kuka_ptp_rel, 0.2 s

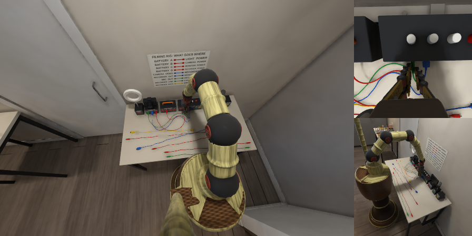R joints -3 42 37 72 0 27 2, 654 32 53, 2 0 -100, 3 -100 0, 10. Torso joints 378. Base. Head -6 61. Camera 45 185 1051, 48 -5 -88, -11 -99 0

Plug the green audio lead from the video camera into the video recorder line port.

PTP_REL {A1 -0.02, A2 0.70, A3 -0.64, A4 -0.98, A5 0.01, A6 0.95, A7 0.00}
GRIP(0.0)
